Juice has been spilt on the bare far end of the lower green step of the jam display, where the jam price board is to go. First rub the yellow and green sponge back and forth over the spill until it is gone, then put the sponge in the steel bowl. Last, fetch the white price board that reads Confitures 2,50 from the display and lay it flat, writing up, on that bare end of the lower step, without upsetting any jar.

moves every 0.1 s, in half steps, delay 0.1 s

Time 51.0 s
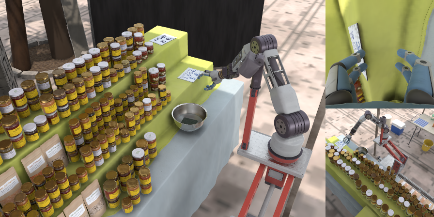C537 R560790716431558544548582469072t518459647i518548647m482548647r482460647e625683630

R493500504
R491500505
R491500505
R492500507
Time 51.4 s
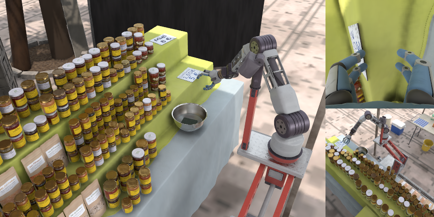C537 R559789717431558544548582469072t518459647i518548647m482548647r482460647e624684630

R490500507
R490500507r500499500
R492500507r500498499
R504502499t500499500r500497499
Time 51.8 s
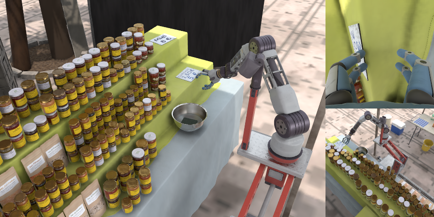C537 R557789719431557544548582469072t518459647i518548647m482548647r482459647e623685631

hold
R503500497r500499500
Rr500501500
Rt500501500
